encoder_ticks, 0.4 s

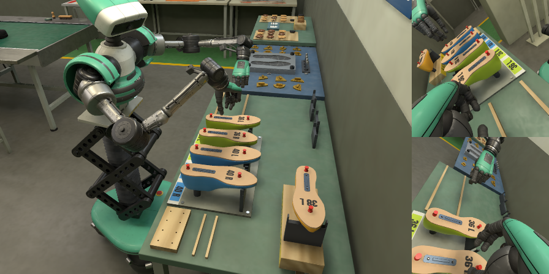R joints 71 39 -38 94 86 -90 -25, 532 -131 245, 1 0 -100, 35 94 1, 34, tips 15 22 124, 24 72 125, 6 71 126, -10 40 64, -21 39 59. L joints 80 50 -62 83 109 -84 -60, 530 196 169, -1 0 -100, 1 100 0, 13, tips 17 -27 107, 17 -66 108, 6 -43 74, -10 -40 66, -22 -39 59. Torso joints 236. Base. Camera 700 -1124 802, -20 80 -56, 97 22 -3
2857,2490,1613,3120,3023,1026,1763,34,15,22,124,24,72,125,6,71,126,-10,40,64,-21,39,59,2954,2617,1343,2990,3287,1089,1362,13,17,-27,107,17,-66,108,6,-43,74,-10,-40,66,-22,-39,59,236,0,0,2048

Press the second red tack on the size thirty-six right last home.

2833,2540,1649,3238,3060,1005,1839,34,15,22,124,24,72,125,7,71,125,-10,40,65,-21,39,59,2954,2616,1342,2988,3287,1089,1361,13,17,-27,107,17,-66,108,6,-43,74,-10,-40,66,-21,-39,59,236,0,0,2048
